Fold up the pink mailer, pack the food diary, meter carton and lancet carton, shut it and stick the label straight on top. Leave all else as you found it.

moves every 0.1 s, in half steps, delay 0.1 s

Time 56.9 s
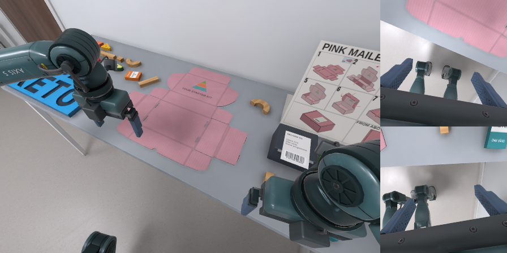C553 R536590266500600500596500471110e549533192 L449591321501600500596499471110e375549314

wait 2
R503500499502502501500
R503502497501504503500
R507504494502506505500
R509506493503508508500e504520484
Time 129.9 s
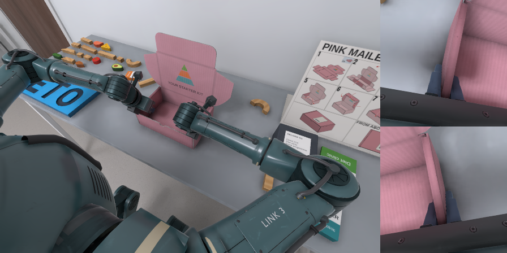C553 R508630348524587543587501451017e552573277 L455629376523587543588500453016e369574369

R499490502 L499488504
R499454502 L501454503
R504410501501500498500e504450500 L501414503
R515394495497500501500e509440488 L493398502497496501500e497478501
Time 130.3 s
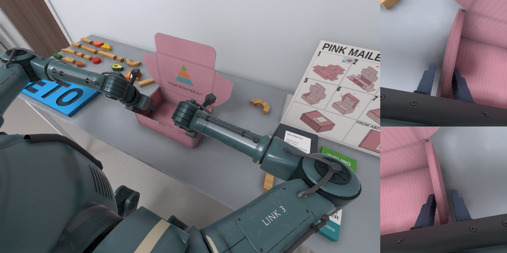C553 R508622348525586544587501451030e553568277 L455622376524586545588500453030e368569369

R530404488494500504540e507470488 L481406505492492503540e487450499
R562438479490502505540e523470447 L450438517490490505540e491454501
R590474469488502508540e530476424 L427468534490488505540e430474481
R599490466488502508540e529494415 L428490558487488501540
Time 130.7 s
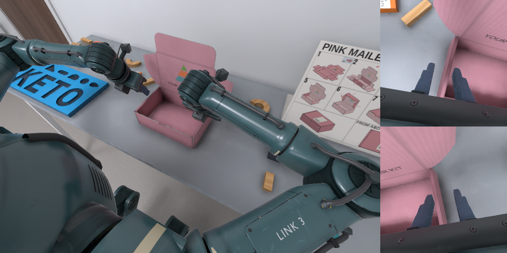C553 R515606345523589540587500450042e556562271 L449605378520588542591500457039e364563369

R600498464486500508540e522502421 L447498580488488504540
R603504463486502508540 L461502594487488506540
R604504464487502506540 L466502598487488506534
R603502463489502506532 L468502597488488504500
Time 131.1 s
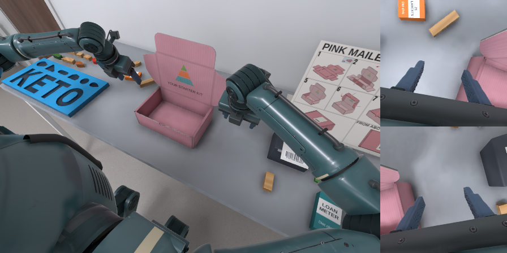C553 R540604336517594530586501449082e561561250 L436604397513593533594498467079e355562366

R601502462488502508500 L471502596488486504500
R603502463486502508500 L470500598488486504500
R603500463487502506500 L470502598490488505500
R601500462487502506500e500494485 L469514595490488505500
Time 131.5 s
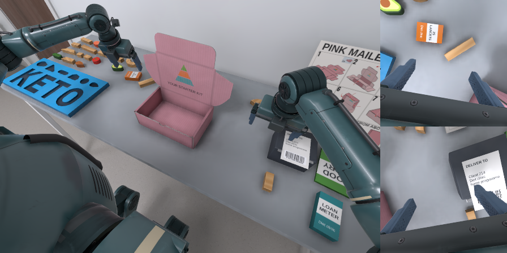C553 R563604328512597522586501448110e562562242 L429604418508597525597498477100e361562368

R601502462487502506500e499492491 L472526588490488505500
R603500463487500506500 L484548558491490505500
R601500462486500508500 L494564528494492504500
R600500464488502508500 L498560510
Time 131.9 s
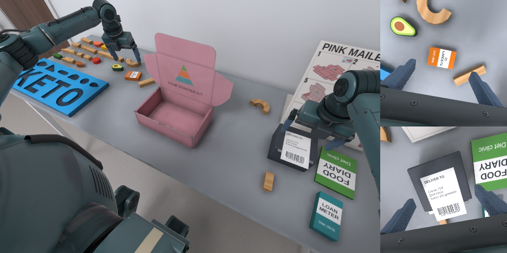C553 R582604321508599513585500448110e562561242 L424610433503598518599499484100e370564370

R600502464489502506500 L499544502e500514500
R595516466487502506500 L500522500e496504499
R583536470488502504500 Le496496499
R552560482490500503500
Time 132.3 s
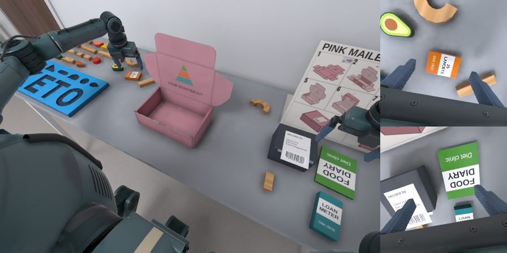C553 R606607312501600503584501446110e561561253 L424619434502599517599500485100e371567370

R524572492
R506564500498500499500
R501546503
R499524502
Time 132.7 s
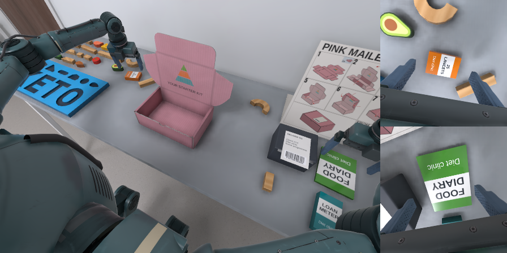C553 R612620310499600500584501446110e560566256 L424619434502599517599500486100e371566370

hold
hold
hold
R508522497498502499500
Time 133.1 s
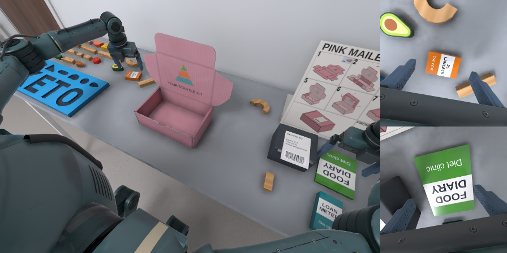C553 R612622310500600500584500446110e560567256 L424619434502599517599500486100e371566370

R516544491499504497500
R512542492
R505526498
R500518500
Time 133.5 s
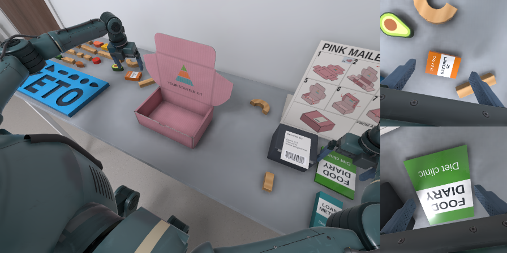C553 R614629309501600499583499445110e560570257 L424619434502599517599500485100e371566370

R500518500
R500514500
R500510500
hold
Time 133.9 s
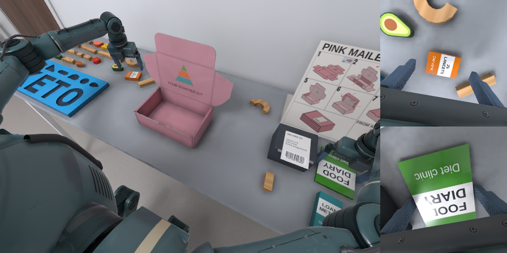C553 R614632309501600499583499445110e560571257 L424619434502599517599500485100e371566370

hold
hold
R500502500500500500493
hold
R500502500500500500493
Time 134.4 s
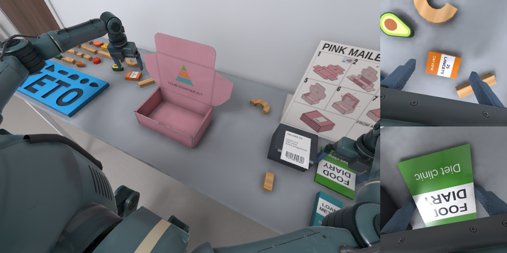C553 R614633309500600500583500445105e560571257 L424619434502599517599500486100e371566370

hold
R500502500500500500493
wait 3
R500456500500496500500
R500410500500488500500e505456493
R496386500500478500500
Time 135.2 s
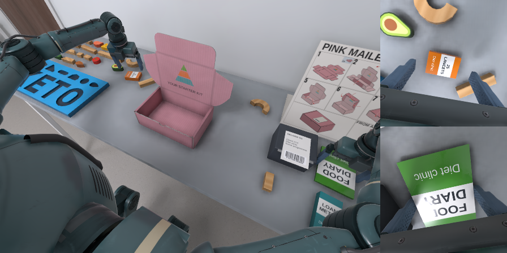C553 R614626309500600500585500447105e560567256 L424619434502599517599500485100e371566370

R483396504500470500500
R452424513497466501500
R421450521497466501500
R404476525500466500500
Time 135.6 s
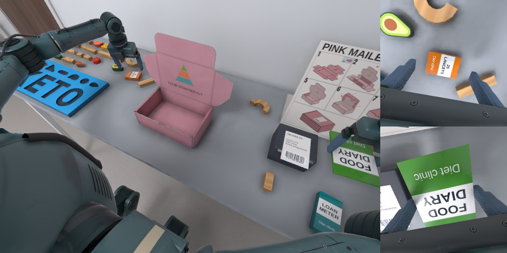C553 R609608310500600500594499465105e561561253 L424619434502599517599500486100e371566370

R397494526502466501500e505500472
R395502528499466502500e501498481
R392502529499466502500e501500496
R392502529501466503500e500498500
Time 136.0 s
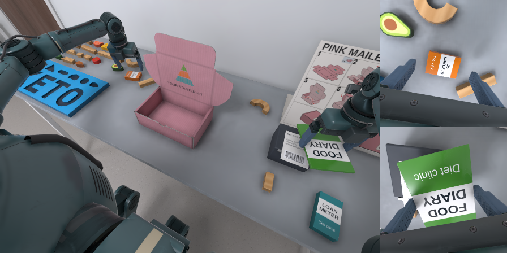C553 R584605317501600500600499494105e562561246 L424619434502599517599500486100e371566370

R392504529501466503500
R394502529499466502500 L500502500
R394500529499466502500
R392500529499466502500
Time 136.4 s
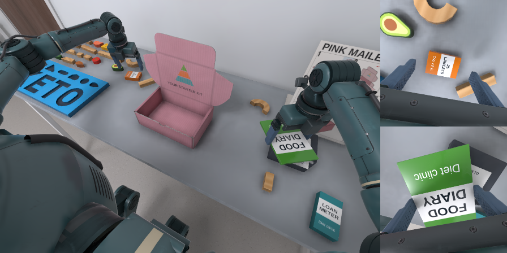C553 R561605323501600500598499520105e561561250 L424619434502599517599500486100e371567370

R395502528499466502500
R396500530500466500500
R398500535500466500500e487490555
R400500542499466502500
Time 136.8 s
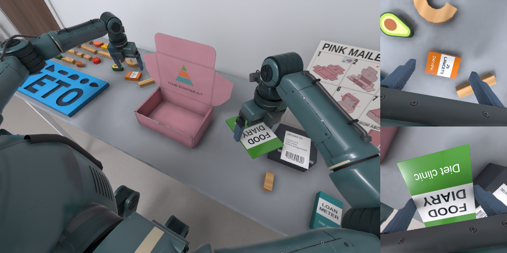C553 R537605329501600500590499545105e559560261 L424619434502599517599500486100e371567370

R400498547499466502500
R402498548502466501500
R404498548502466501500
R405498551500466500500
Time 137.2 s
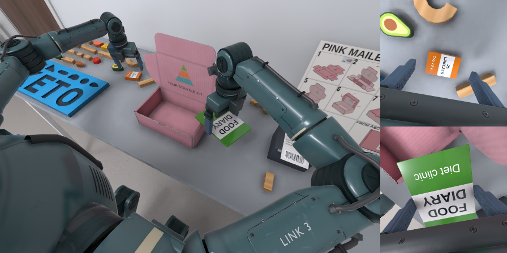C553 R516605339501600500575500566105e552559278 L424619434502599517599500486100e371567370

R403500550500466500500e447492580
R403500550502466501500e443490574
R408500550502468501500e438492570
R419508548500478500500
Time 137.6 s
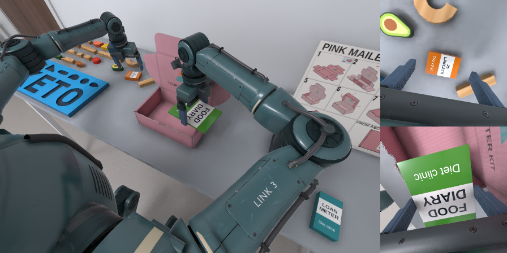C553 R494605350500600500555500583105e539558295 L424619434502599517599500486100e371566370

R431514544500490500500
R452516535
R471514525
R486510514
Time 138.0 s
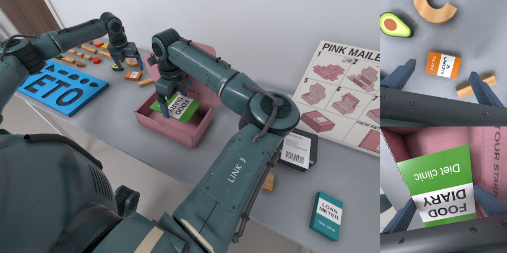C553 R481608359500600500549500587105e529559304 L424619434502599517599500486100e371566370

hold
hold
hold
hold
hold
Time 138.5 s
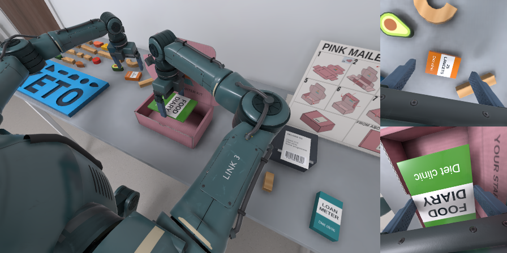C553 R480609360500600500549500587105e529560304 L424619434502599517599500486100e371566370

R501498498
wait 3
R504538506
R506576511
R503592508500498500500
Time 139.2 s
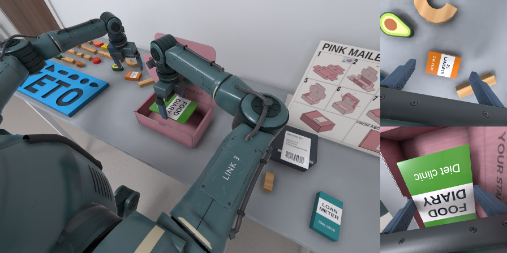C553 R481617361500600500549500587105e529564304 L424619434502599517599500486100e371567370

R501584503e497536501
R500564500
R500540500
R500518500
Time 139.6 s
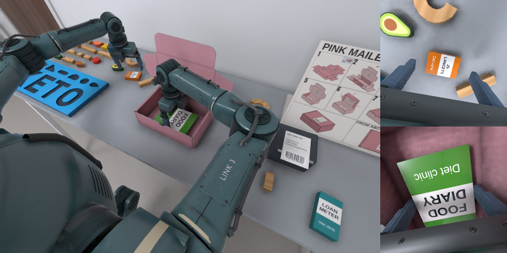C553 R481631361500600500548500588105e528571305 L424619434502599517599500486100e371566370

R500504500502500501510
hold
hold
hold
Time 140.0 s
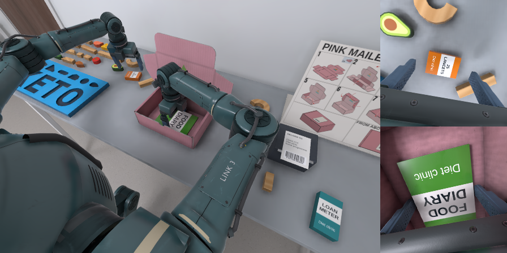C553 R481632361500600501548499588110e529571304 L424619434502599517599500486100e371566370

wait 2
R500496500
R500476500
R500454500
R500442500
R500440500
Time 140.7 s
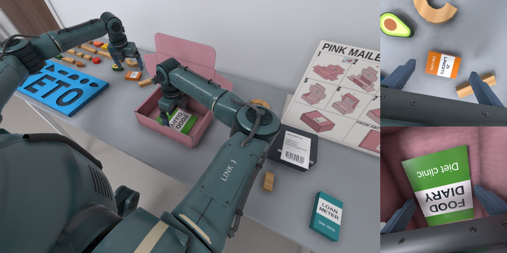C553 R481625361500600501548499588110e529567304 L424619434502599517599500486100e371566370

R503422497498506499500
R513408490498514499493e511448489
R540426469500524500500
R568458447500534500493
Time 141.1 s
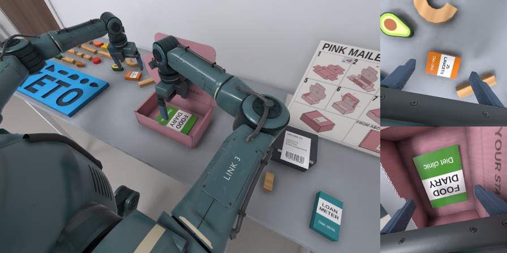C553 R482610361500600500553500585106e530560304 L424619434502599517599500486100e371566370

R584484434499538502493
R585496430499536502493
R587500431500536500493e564502418
R587500431500536500494e558498411
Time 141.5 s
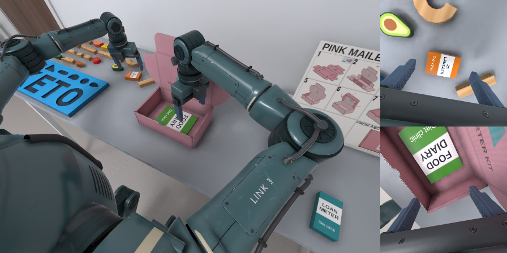C553 R501604345500600501575500566089e549558284 L424619434502599517599500485100e371566370

R587500431498536499500e550500410
R587500431498536499500e542502409
R586500433500536500500
R587500431500538500500
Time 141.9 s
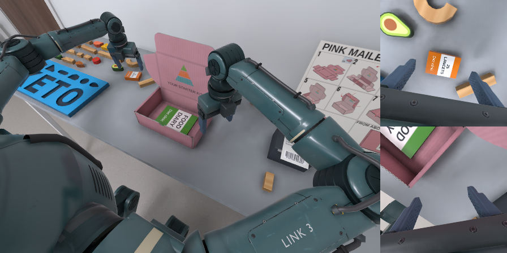C553 R518604332500600501589500545086e557559269 L424619434502599517599500486100e371566370

R587502431498538499500
R585502430498536499500
R585500430500536500500
R587500431500536500500
